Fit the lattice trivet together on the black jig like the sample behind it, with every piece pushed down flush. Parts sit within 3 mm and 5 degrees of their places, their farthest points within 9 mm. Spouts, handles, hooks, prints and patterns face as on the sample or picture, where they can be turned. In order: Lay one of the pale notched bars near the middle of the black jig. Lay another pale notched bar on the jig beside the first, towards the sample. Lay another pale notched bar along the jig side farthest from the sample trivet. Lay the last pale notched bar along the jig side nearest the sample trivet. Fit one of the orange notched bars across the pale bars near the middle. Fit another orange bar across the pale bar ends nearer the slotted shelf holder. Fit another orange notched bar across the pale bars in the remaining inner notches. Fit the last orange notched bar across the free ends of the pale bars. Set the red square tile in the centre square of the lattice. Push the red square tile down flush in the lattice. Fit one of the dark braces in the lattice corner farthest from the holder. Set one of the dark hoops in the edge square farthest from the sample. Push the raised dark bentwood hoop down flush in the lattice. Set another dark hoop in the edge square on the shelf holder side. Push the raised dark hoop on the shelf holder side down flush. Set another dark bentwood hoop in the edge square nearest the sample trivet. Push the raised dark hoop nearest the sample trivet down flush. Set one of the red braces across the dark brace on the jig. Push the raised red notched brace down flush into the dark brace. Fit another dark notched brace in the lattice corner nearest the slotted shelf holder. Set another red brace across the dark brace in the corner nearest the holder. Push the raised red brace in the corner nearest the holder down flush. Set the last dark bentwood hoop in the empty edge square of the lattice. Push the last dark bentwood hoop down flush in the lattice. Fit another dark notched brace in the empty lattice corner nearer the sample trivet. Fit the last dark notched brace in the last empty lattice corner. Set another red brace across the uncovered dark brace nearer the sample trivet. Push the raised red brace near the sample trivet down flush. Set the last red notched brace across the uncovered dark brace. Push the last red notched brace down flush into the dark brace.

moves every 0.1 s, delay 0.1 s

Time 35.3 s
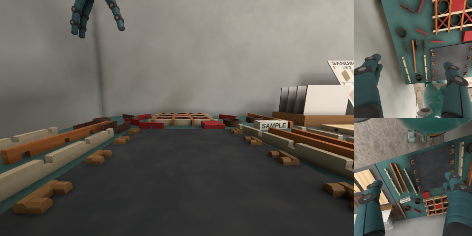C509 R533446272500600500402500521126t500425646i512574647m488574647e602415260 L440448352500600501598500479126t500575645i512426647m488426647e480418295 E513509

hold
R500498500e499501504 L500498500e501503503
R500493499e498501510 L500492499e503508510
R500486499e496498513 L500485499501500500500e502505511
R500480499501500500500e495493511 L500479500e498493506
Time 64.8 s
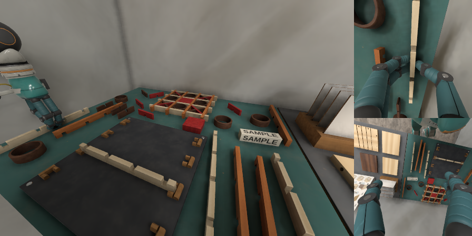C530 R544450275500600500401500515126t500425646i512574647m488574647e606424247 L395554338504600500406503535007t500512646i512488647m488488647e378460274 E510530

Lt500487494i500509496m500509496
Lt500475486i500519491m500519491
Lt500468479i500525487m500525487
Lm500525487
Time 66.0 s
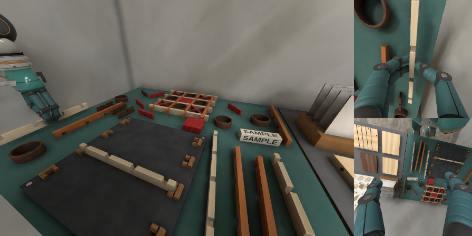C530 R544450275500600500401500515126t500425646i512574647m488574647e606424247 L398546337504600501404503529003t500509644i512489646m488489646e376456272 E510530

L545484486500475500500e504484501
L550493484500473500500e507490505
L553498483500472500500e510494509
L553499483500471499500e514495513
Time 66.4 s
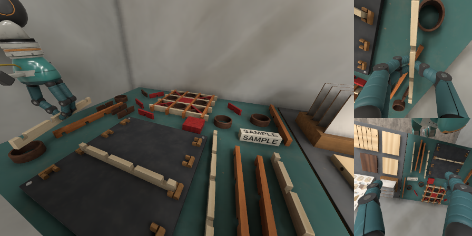C530 R544449275500600501401500515126t500425646i512574647m488574647e606424247 L419542330503600503401504490003t500509644i512489646m488489646e379451274 E510530

L552501483500471499500
L552500484500472500500
L553500483500472500500
L553500483500471499500e528497521
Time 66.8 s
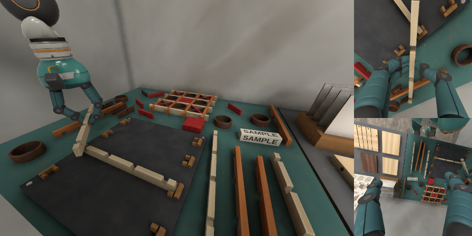C530 R544449275500600500401500515126t500425646i512574647m488574647e606424247 L443542323502600505413504450003t500509644i512489646m488489646e388450281 E510530

L553500483500471499500e533497522
L552500483500472500500e536499522
L552502484500472500500e539501521
L548505485500473499500
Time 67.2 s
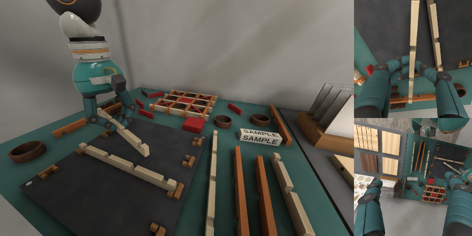C530 R544449275500600500401500515126t500425646i512574647m488574647e606424248 L466542316501600506442505419003t500509644i512489646m488489646e404449291 E510530

L533510490501480499500
L517514494500487500500
L506510497500493500500
hold
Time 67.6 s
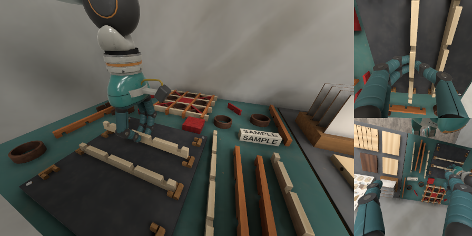C530 R544450275500600500401500515126t500425646i512574647m488574647e606424247 L476547313500600506461506408003t500509644i512489646m488489646e413452296 E510530

hold
hold
L499501500500500499500
L499502500502500498500
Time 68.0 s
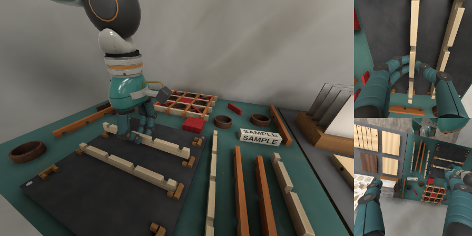C530 R544449275500600500401500515126t500425646i512574647m488574647e606424247 L476547313501600507461506408003t500509644i512489646m488489646e412452295 E510530

L499502500502500498500
L499503500
L499504500
L500505500
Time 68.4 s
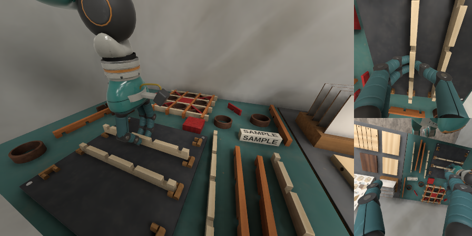C530 R544449275500600500401500515126t500425646i512574647m488574647e606424247 L475549313502600508461509408003t500509644i512489646m488489646e411453295 E510530

L500505500
L500505500
L500504500
L500504500t500472482i500526486m500527485
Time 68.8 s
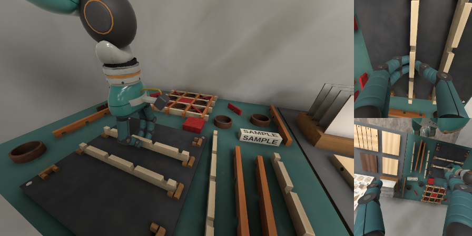C530 R544449275500600500401500515126t500425646i512574647m488574647e606424247 L475551313502600508461509408003t500509644i512489646m488489646e412454296 E510530

L500504500
hold
hold
hold
R500506500t500508500i500492500m500492500 Lt500485492i500514494m500514494
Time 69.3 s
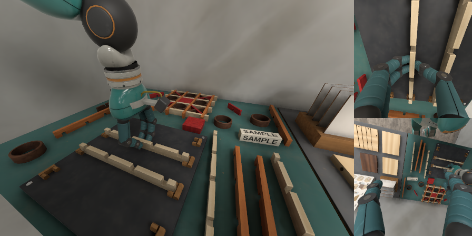C530 R544450275500600500401500515126t500425646i512574647m488574647e606424247 L476551313502600508461509408003t500509644i512489646m488489646e412455296 E510530

R500513500500501500500t500512500i500488500m500488500e504500495 L499500500t500499500i500501500m500501500
R500520500t500511500i500489500m500489500e507499491 Lt500501500i500499500m500499500
R500525500500501501500t500509499i500490499m500490499e508504494 L499499500t500502500i500497500m500497500
R500532501500502501500t500507500i500489500m500489500e509512499 L500491500t500503499i500497499m500497499
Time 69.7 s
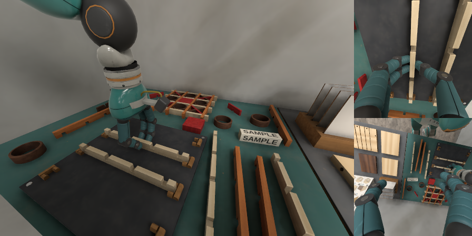C530 R544456275500600500401500516108t500437646i512562647m488562647e608426245 L475551313502600508461509408007t500511645i512487646m488487646e412455296 E510530

R500536501t500506500i500489500m500489500e509514500 L499480501t500506500i500495500m500495500
R500537500501502500500t500506500i500488500m500488500 L495469509t500507500
R500539499500503501500t500507500i500489500m500489500 L488467516t500505501i500497501m500497501
R500538500500503501500t500507500i500489500m500489500 L480472528e484485490
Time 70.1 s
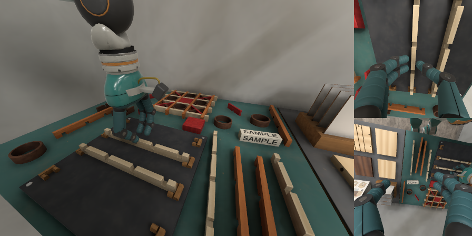C530 R544472275499600501402499520087t500445646i512549647m488549647e612432246 L474542316502600508461509408018t500517645i512482646m488483646e408449293 E510530

R500539501t500508500i500488500m500488500 L473482537
R500538501500502500500t500508500i500488500m500488500 L470490542
R500538500500502501500t500509500i500488500m500488500 L468493544
R501538500500502501500t500509500i500488500m500488500 L468494544
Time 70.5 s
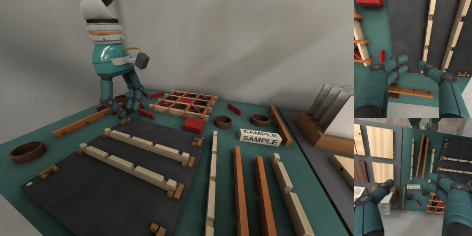C530 R544489275498600501403498523064t500454646i512535647m488535647e615439247 L461534332502600508461508408020t500519645i512482647m488482647e402448290 E510530

R501538500500502501500t500509500i500488500m500488500 L469495543
R500538500500502500500t500512500i500488500m500488500 L470497541
R500539500500502500500t500512500i500494500m500494500 L473499538e505506504
R500539500501503501500t500512500i500495500m500495500 L480503528
